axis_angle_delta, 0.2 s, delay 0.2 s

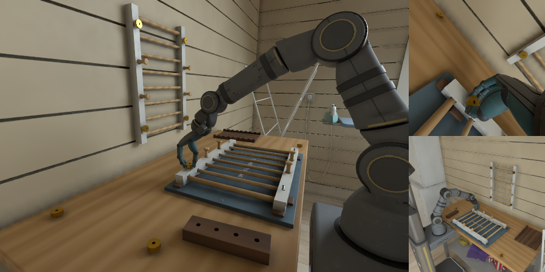R 541 -46 62, -14 -1 -99, 99 2 -14, 19, tips 14 23 104, 20 54 105, 5 55 105. Base. Camera 216 474 309, 45 -86 -24, -89 -46 0

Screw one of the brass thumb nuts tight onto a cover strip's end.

position: 0.0 -0.2 0.1; rotation: 0.00 -0.01 -1.00 45.7; gripper: 0.4; thumb: 0.0 1.8 -0.6; index: -0.1 -0.8 -0.3; middle: 0.0 -1.0 -0.4
base: 0.0 0.0 0.0
